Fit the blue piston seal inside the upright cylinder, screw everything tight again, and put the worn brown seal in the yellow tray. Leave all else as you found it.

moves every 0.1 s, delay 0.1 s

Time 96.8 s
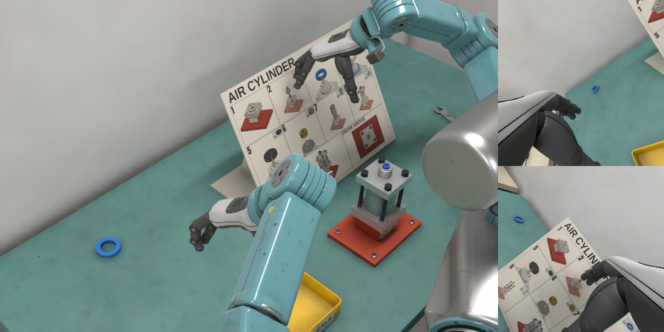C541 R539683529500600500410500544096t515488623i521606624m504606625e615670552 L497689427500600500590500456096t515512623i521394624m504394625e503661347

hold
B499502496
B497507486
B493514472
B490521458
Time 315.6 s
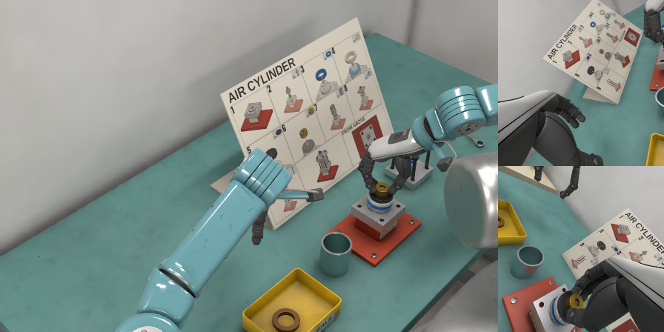C541 R565712491501600500415501553020t514529624i525563626m507565625e657662497 L502701455500600500527500404058t515490624i521417626m504417625e471676373

R500500500500558500500
R500500500501562500500e445474489
R500500500500563500500e441475483
R500500500501562500500t503513497m499493498
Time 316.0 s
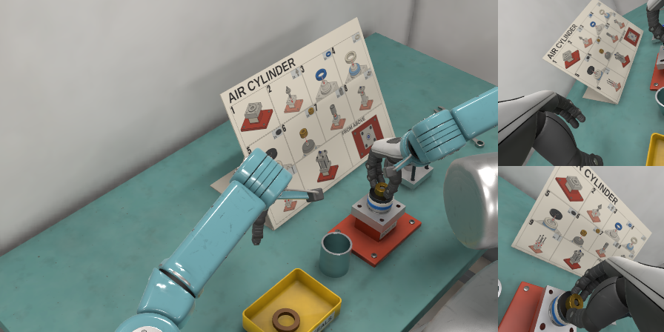C541 R565713491500600499474501597019t514529624i525563626m507564625e643654494 L502701455500600500527500404058t515490624i521417626m504417625e471676373

R500500500501562500500e447484477
R500500501500562500500t503512497i498493498m499494498e452489477
R500500500500561500500t502511497i499494498e459492477
R500500500500553500500t502510498i499495499m500496499e467498482
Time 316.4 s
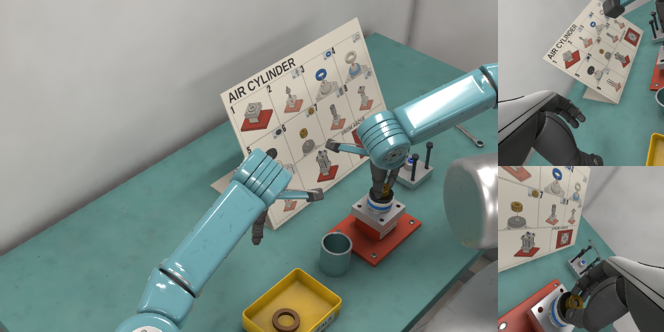C541 R565713491500600499568501573020t515528624i524562625m506564625e617646483 L502701455500600500527500404058t515490624i521417626m504417625e471676373

R500500500501542499500t501509498i499496499m500497499e476499485
R500500500501528500500t501504499i499498499m500498499e485498489
R500500500500515500500t501500500i500500499m499500500
R500500501500489500500t500499500i500501500m500501500
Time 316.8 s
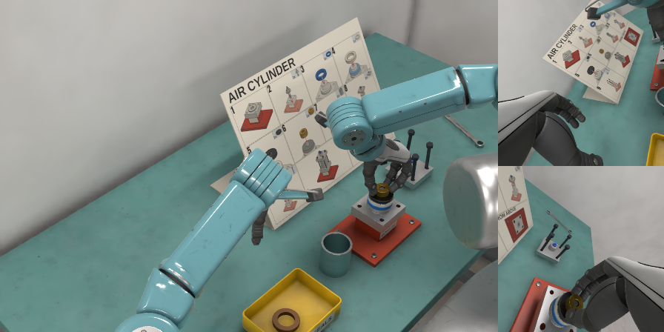C541 R565713491500600500593500538021t515528624i524563625m506564625e610646479 L502701455500600500527500404058t515490624i521417626m504417625e471676373

R500500501500460500500t500499500i500502500m500502500
R500500500500443500500t500498500i500503501m500503500e531484505
R501500499500438500500t500497500i500504500m500504500
R501500499500438500500t500495500i500506500m500504500
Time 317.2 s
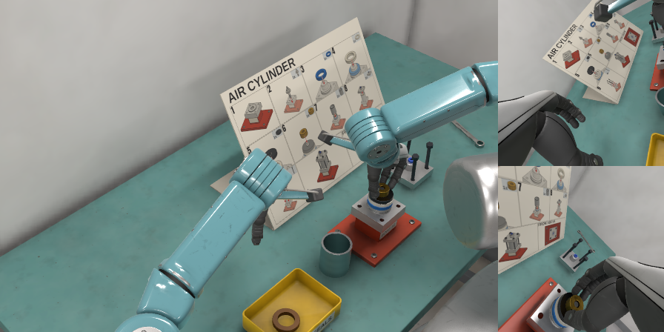C541 R565713492500600500557500582026t515525625i524565626m506567625e616642480 L502701455500600500527500404058t515490624i521417626m504417625e471676373

R500500500500438500500t500497500e550499516
R500499500500438500500t500499500m500502500
R501499499499439500500t500501500e559515519
R501501500499441500500
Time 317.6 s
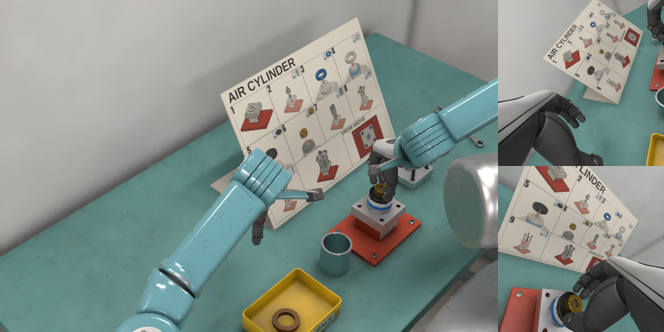C541 R565712491501600500461500592034t515522625i524571626m506571625e643644488 L502701455500600500527500404058t515490624i521417626m504417625e471676373

R500501501499444501500e550526514
R500500501499448501500
R500499501499452501500
R500500502499455500500
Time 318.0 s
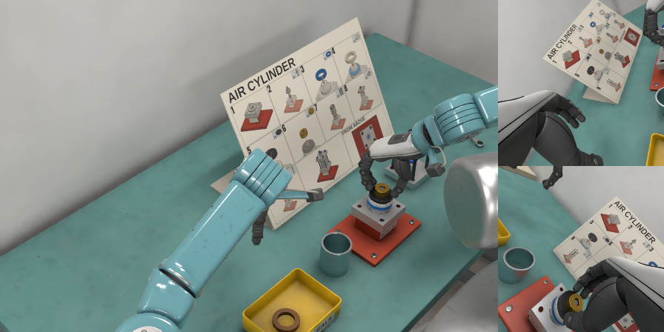C541 R565712491501600500408500539033t515523625i524571626m506571625e659654494 L502701455500600500527500404058t515490624i521417626m504417625e471676373

R500500502500455500500e507533512
R500500501500454500500e497546516
R500501501500452500500e486552517
R500501502499447500500
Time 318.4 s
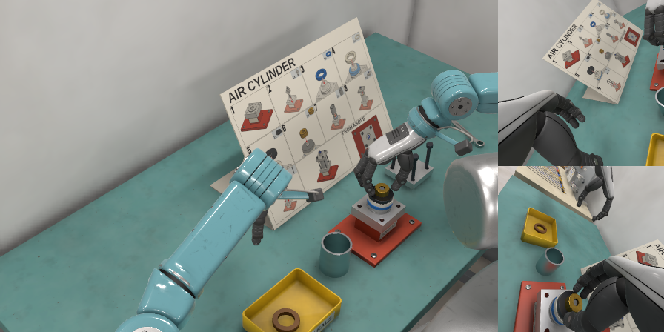C541 R565712491501600501404501474033t515523625i524571626m506571625e659672500 L502701455500600500527500404058t515490624i521417626m504417625e471676373

R500501501499441500500
R499501500500438500500
R499501499500439500500t500504500i500496500m500497500
R499500499500446500500t500506500i500494500m500495500
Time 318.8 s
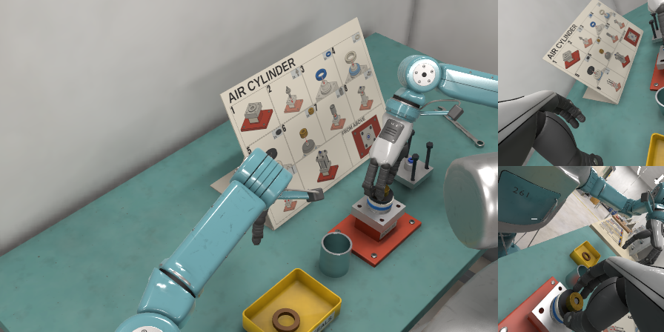C541 R565713492499600500457499410032t515524625i524570626m506570625e640680502 L502701455500600500527500404058t515490624i521417626m504417625e471676373

R499500499501456499500i500494500m500495500
R500500500501474499500t500502500i500498500m500498500e473495495
Rt500505499i499497499m500498499
Rt501511497i499494498m500496498
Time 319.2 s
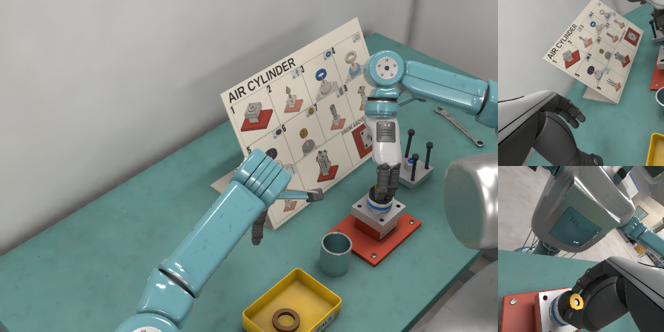C541 R565713491499600499497499400024t515528625i524566626m506566625e628680500 L502701455500600500527500404058t515490624i521417626m504417625e471676373

R500500500t501515495i499491497m500493497
hold
R500500500501511500500m500493498
R500500500501532500500t502514496
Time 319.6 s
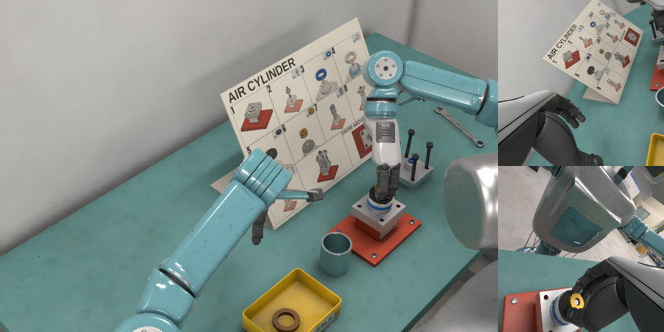C541 R565713492500600500491500400020t515530624i525565625m506565624e629679500 L502701455500600500527500404058t515490624i521417626m504417625e471676373

R501500500500547500500i498492498e546499506
R501500501500552500500
R500500501500553500500
R500500501500554500500e544491497
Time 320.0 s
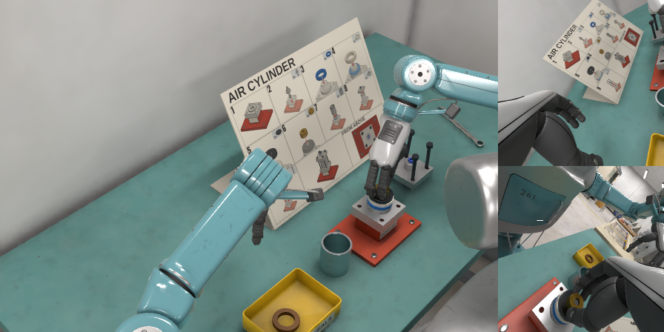C541 R565713491501600501429501430020t515530624i524565625m506564625e648679502 L502701455500600500527500404058t515490624i521417626m504417625e471676373

R500500501500553501500
R500500500500551501500e528482493
R500500500500547501500
R500500501500542501500
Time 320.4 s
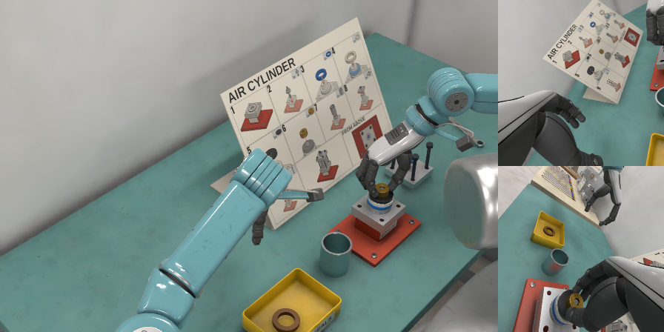C541 R565713491501600500400501495020t515530624i524565625m506564625e660672500 L502700455500600500527500404058t515490624i521417626m504417625e471676373

R500499501500537501500e500481495
R500499501500533500500
R500499501500531500500
R500500501500530500500
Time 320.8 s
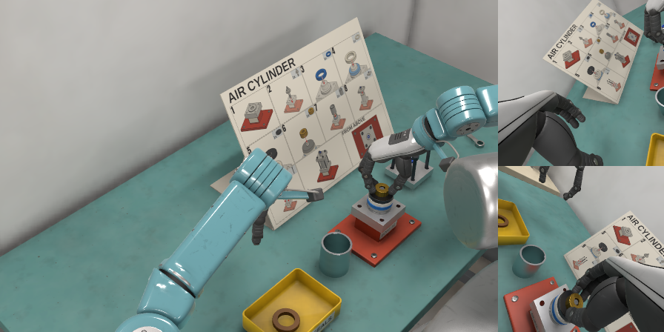C541 R565713491500600500410500543020t516530624i524565625m506564625e659665498 L502701455500600500527500404058t515490624i521417626m504417625e471676373

R499500500500529500500
R500500500500529500500
R500500500500529500500e477486497
R500500501500529500500
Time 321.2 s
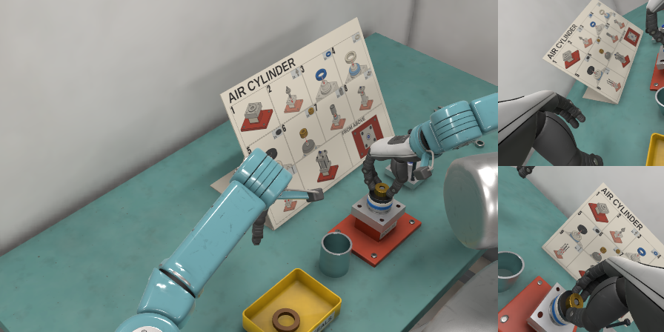C541 R565713491500600500436500576020t515530624i524565625m506564625e651660497 L502701455500600500527500404058t515490624i521417626m504417625e471676373

R500500501500529500500
R500500500500529500500
R500500500500529500500e473489494
R500500501500529500500
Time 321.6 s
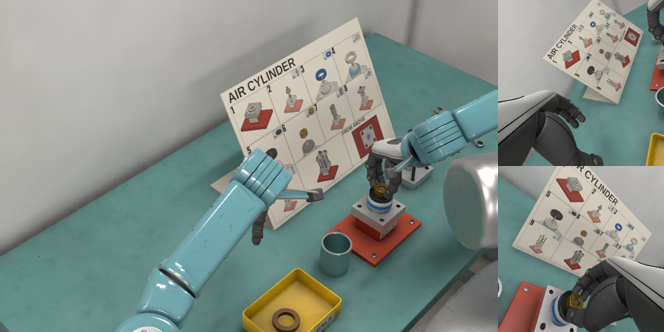C541 R565713491500600500472500596020t513530624i524564625m506564625e640656495 L502701455500600500527500404058t515490624i521417626m504417625e471676373

R500499501500525500500
R500500501500517500500
R500500500500512500500
R500500500500510499500t507515496
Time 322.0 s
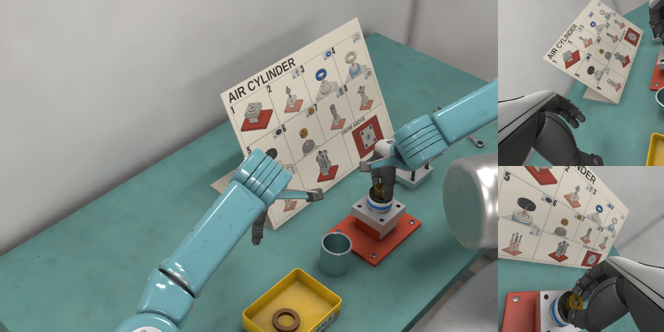C541 R565713491499600500499500600020t511529624i524563625m507564625e632655494 L502701455500600500527500404058t515490624i521417626m504417625e471676373

R500500500500510499500e491495496
R500500500500498501500
Rt509516496i499495499
hold
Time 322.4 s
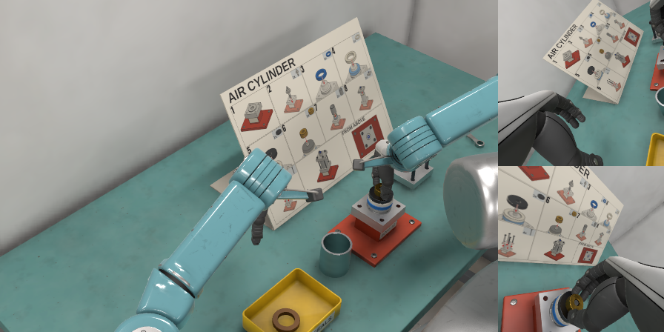C541 R565713491499600500501500600020t513529624i524563625m507565625e632654493 L502701455500600500527500404058t515490624i521417626m504417625e471676373

hold
hold
hold
R500500501500509499500t503514496
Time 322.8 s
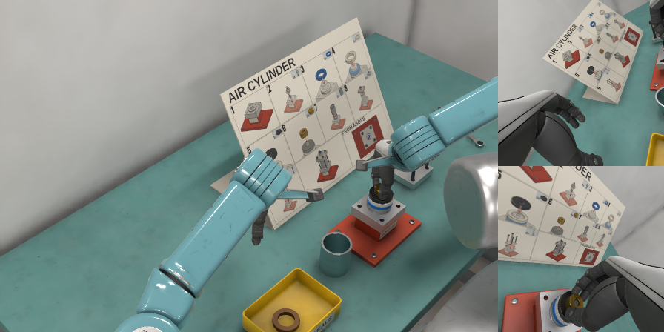C541 R565713491499600500501500600019t517530624i524563625m507565625e632654493 L502701455500600500527500404058t515490624i521417626m504417625e471676373

R500500501499518498500t503513496m499494498e484490491
R501500501499522499500e482482485
R501500501500522500500t503512497i499496499e483482484
R501500501500522500500m500494498e483484484
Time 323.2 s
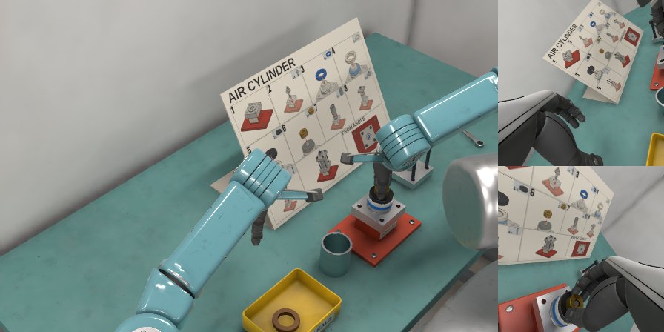C541 R565713491500600500528500596019t515529624i524563625m506564625e625649488 L502701455500600500527500404058t515490624i521417626m504417625e471676373

R501500501500522500500
R501500501500522500500t506512497i499497499m500496498e484496491
R501500501500522500500t507511497
R500500501500522500500t507510497m500499499
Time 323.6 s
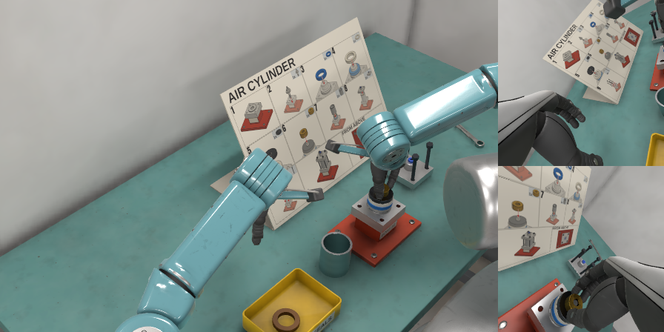C541 R565713491500600499556501583019t513529624i524564625m506563624e619646484 L502700455500600500527500404058t515490624i521417626m504417625e471676373

R499500501500522500500
R499500502500522500500t508512497e485501493
R499500502500522500500t509515496i498494498m500496499e487495489
R499500502501523500500t510516496i498493498
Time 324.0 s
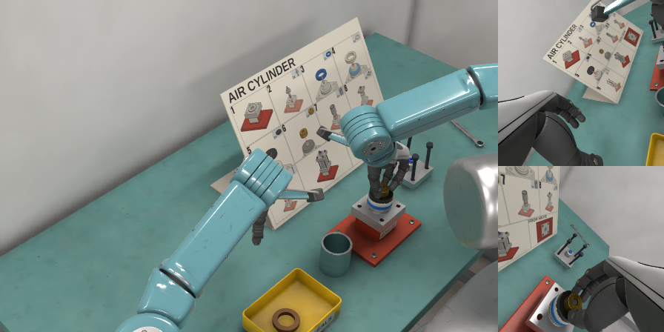C541 R565713491500600499579500561019t511530624i524564625m506563624e614646481 L502701455500600500527500404058t515490624i521417626m504417625e471676374

R499500502501521500500t511515496
R499500502500513500500t513515496
R500500502500506500500
R500500502
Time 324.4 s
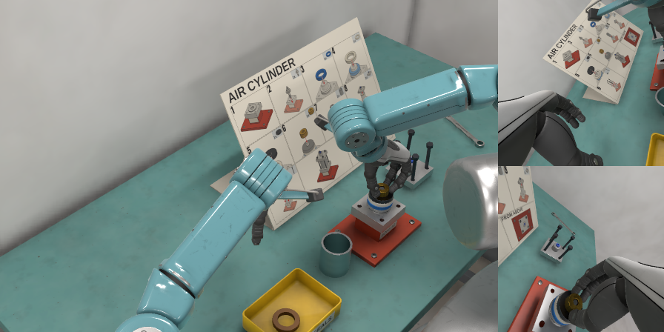C541 R565713491500600500589500545019t512530624i524564625m506564625e611647480 L502701455500600500527500404058t515490624i521417626m504417625e471676373

Rt507514496
hold
R500500501500503500500
R500500501500509500500e495500497
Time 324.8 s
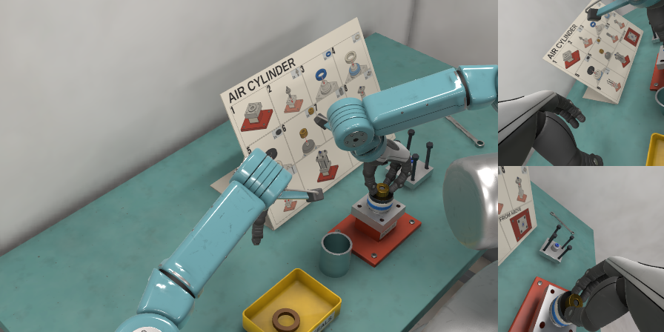C541 R565713491500600500590500543019t517530624i524564625m506564625e611647480 L502701455500600500527500404058t515490624i521417626m504417625e471676373

R500500501500513500500t504513496i498494498m500496499e495496493
R500500501500514500500
R501500500500514500500
R501500500500515500500e496502498
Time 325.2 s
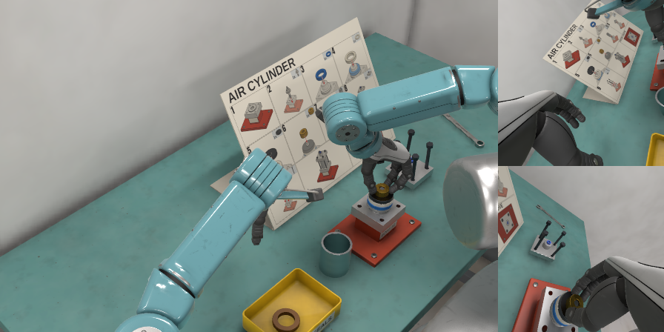C541 R565713491500600500597500525020t516529624i524564625m506564625e608647478 L502701455500600500527500404058t515490624i521417626m504417625e471676373

R500500500500515500500
R500500501500515500500e495499495
R501500501500512500500t506515496i499493498m500496498e495496493
hold
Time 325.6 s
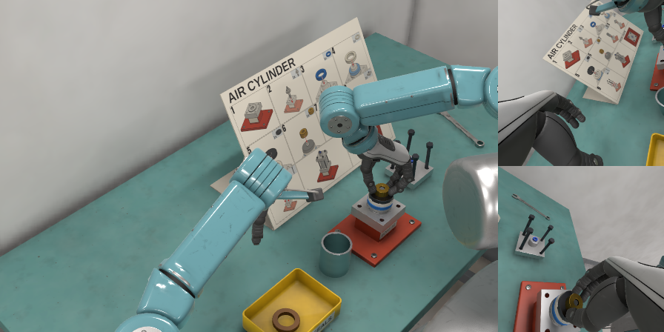C541 R565713491500600499600500507020t514529624i523564625m506564625e607648477 L502701455500600500527500404058t515490624i521417626m504417625e471676373

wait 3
R500500500
hold
hold
Rt508516495
R500500500
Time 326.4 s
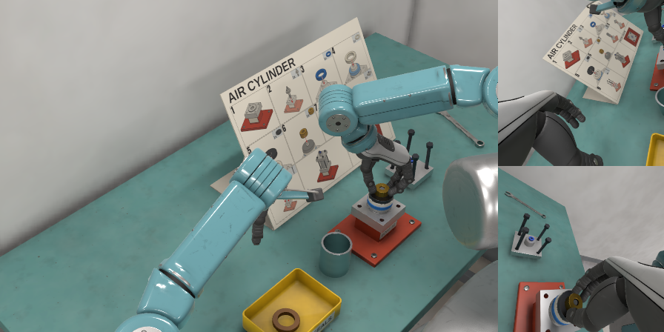C541 R565713491500600500600500504019t515530624i524564625m506564625e606647476 L502701455500600500527500404058t515490624i521417626m504417625e471676374

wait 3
Rt507514496i499492498
R501500501t503507498i499496499m500498499
R501500502t500499500i499500500m500501500
Ri500501500
Rt501499500i500502500m500502500
R500500501t501499500i500503500m500502500
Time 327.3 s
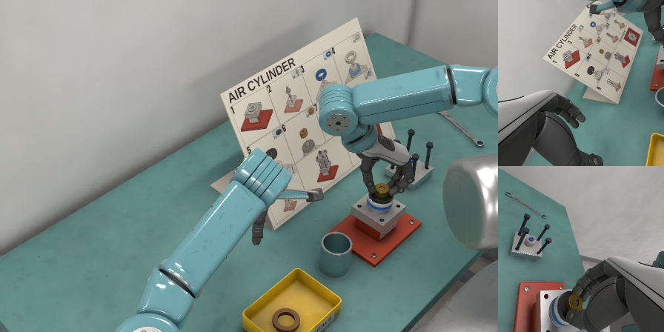C541 R565713491500600500600500504023t513527624i524565625m506565625e606647476 L502701455500600500527500404058t515490624i521417626m504417625e471676374

Rt501498500i500504500m500504500
Rt502496500i500504500m500504500
Rt502495500i500503500
Rt501497500m500502500
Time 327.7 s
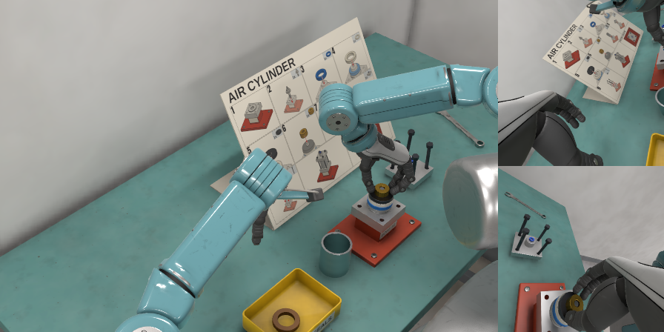C541 R565713491500600500600500504029t514525624i524569625m506569625e606647476 L502701455500600500527500404058t515490624i521417626m504417625e471676374

Rt500499500
R500500500500487500500
R500500500500466500500t500501500
R501499500500452500500
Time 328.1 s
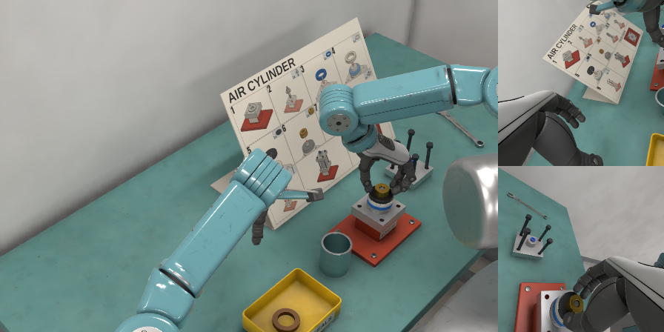C541 R565713492500600499598500517034t515522624i524571625m506570625e608645476 L502701455500600500527500404058t515490624i521417626m504417625e471677374

R500499500500448501500e525488507
R500499500500447501500
R500500500500447500500
R501500499500447500500e538502519
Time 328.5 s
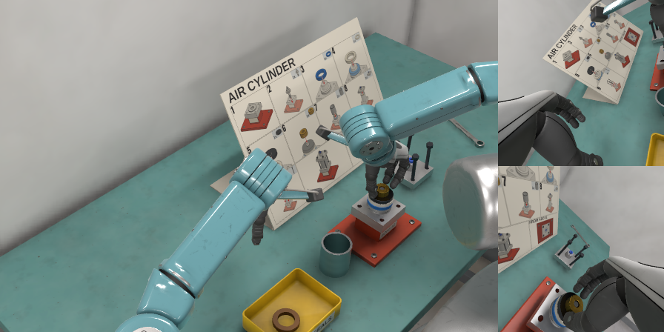C541 R565713492500600499559500580033t515523624i524571625m506571625e620640479 L502701455500600500527500404058t515490624i521417626m504417625e471677374

R500500499500448500500
R501500501500448500500
R500500500500447500500
R501500500500447500500e551515516
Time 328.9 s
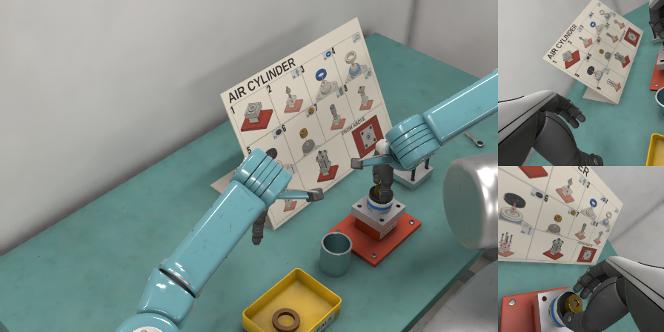C541 R565712491501600500487500599033t515523624i524571625m506571625e638644488 L502701455500600500527500404058t515490624i521417626m504417625e471676373

R501500500499448500500
R501500501499448500500
R500501501499449500500e540526510
R500501501499452501500t500504500i500495500m500496500
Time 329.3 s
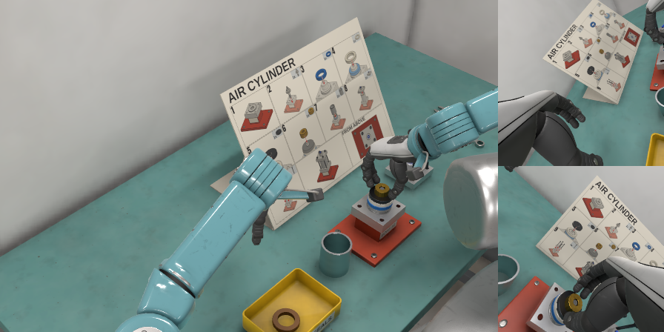C541 R565713491501600501422501562033t515523624i524571625m506571625e657654494 L502701455500600500527500404058t515490624i521417626m504417625e471676373

R500500501499456501500
R500500502500467501500t500504500i500495500m500496500
R500500501500484500500t500504500i500496500m500496500
Ri500499499
